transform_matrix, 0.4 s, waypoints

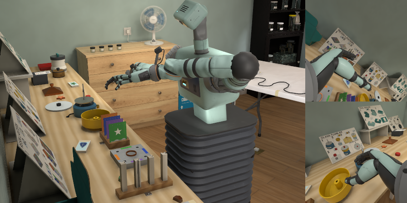R 328 -466 181, 68 51 -52, 61 -80 1, 54, tips 13 7 105, 18 73 106, 3 73 105. L 431 83 413, 28 -96 -5, -90 -28 33, 81, tips 13 10 103, 18 -89 104, 3 -89 105. Base. Camera 873 1372 783, -37 -86 -34, -92 40 -2
right matrix: 0.410 0.605 0.682 0.328 0.326 -0.796 0.510 -0.466 0.852 0.013 -0.524 0.181; gripper: 0.054; thumb: 0.013 0.007 0.105; index: 0.018 0.073 0.106; middle: 0.003 0.073 0.105
left matrix: 0.330 -0.900 0.283 0.431 0.047 -0.284 -0.958 0.083 0.943 0.330 -0.052 0.413; gripper: 0.081; thumb: 0.013 0.010 0.103; index: 0.018 -0.089 0.104; middle: 0.003 -0.089 0.105
base: 0.000 0.000 0.000

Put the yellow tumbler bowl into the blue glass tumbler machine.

right matrix: 0.581 0.622 0.525 0.385 0.463 -0.783 0.415 -0.438 0.669 0.002 -0.743 0.133; gripper: 0.041; thumb: 0.013 0.020 0.104; index: 0.018 0.065 0.105; middle: 0.003 0.067 0.104
left matrix: 0.330 -0.901 0.283 0.432 0.047 -0.283 -0.958 0.083 0.943 0.329 -0.051 0.413
